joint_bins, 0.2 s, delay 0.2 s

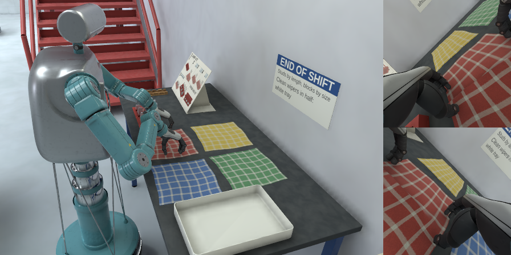R joints 35 32 -63 121 8 -88 66, 410 -106 28, -1 0 -100, 100 3 -1, 54, tips 15 12 124, 21 82 125, 4 82 125. L joints 36 32 -64 120 8 -88 69, 418 111 29, -1 0 -100, -100 -2 1, 41, tips 15 -19 124, 21 -74 125, 4 -75 125. Torso joints 337. Base. Camera 105 -1269 834, 28 83 -49, 95 -31 2

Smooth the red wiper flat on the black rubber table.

128 128 128 129 128 128 128 165 128 128 128 128 128 128 128 128 128 128 128 128 128 128 128 128 120 128 128 128 128 128 128 128 128 128 128 128 128 128
